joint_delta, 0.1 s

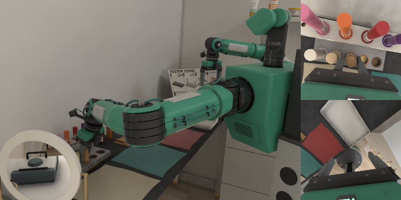R joints 107 37 -86 113 -72 97 -102, 486 -122 266, 0 0 -100, 0 -100 0, 110. L joints 88 107 -98 116 72 -65 43, 404 636 67, 30 17 -94, 49 -87 0, 36. Torso joints 543. Base. Camera -581 1009 567, 79 -55 -26, -56 -83 3

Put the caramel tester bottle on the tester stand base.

R501500501499501501500500 L504502504502503492498500 T499
